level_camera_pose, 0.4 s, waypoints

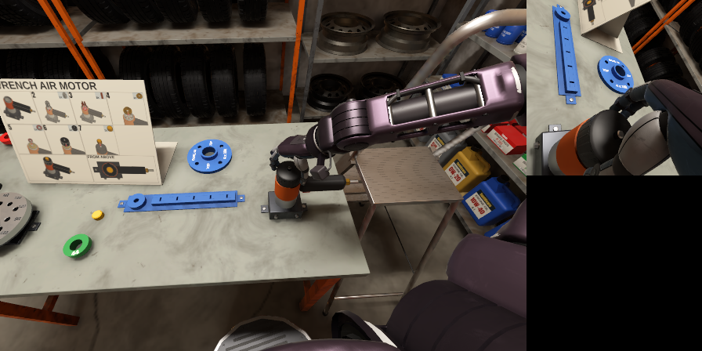R 59 412 329, 1 100 -1, -78 1 62, 62, tips 13 2 105, 20 77 105, 5 77 105, -9 34 53, -19 34 48. Base. Camera 583, 0 79 61, 100 0 0
R515603332501600499422501562062t500500500i500500500m500500500r500500500l500500500 B500500500

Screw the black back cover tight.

R515603333500600500401500512062m500499500r500500502l501499501
